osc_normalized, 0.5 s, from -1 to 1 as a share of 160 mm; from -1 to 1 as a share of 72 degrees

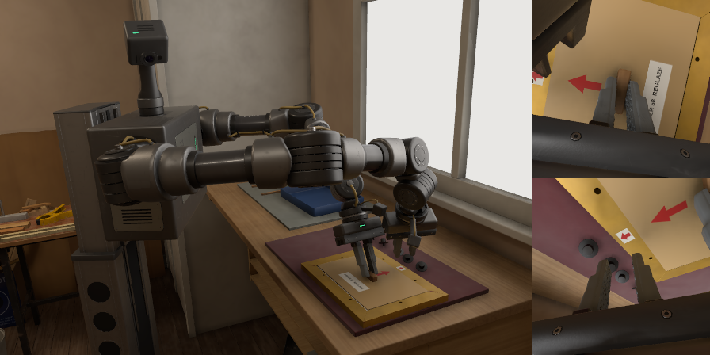R 667 -98 74, 3 41 -91, -100 -7 -6, 26. L 574 -143 46, 20 -43 -88, -90 -43 0, 13. Base. Camera 414 -1068 556, -7 96 -28, 100 6 -5

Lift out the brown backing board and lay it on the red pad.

[-0.057, -0.509, -0.031, -0.152, -0.031, 0.123, 0.53, -0.101, 0.209, 0.137, 0.000, 0.000, 0.000, 1.00, 0.000, 0.000, 0.000]
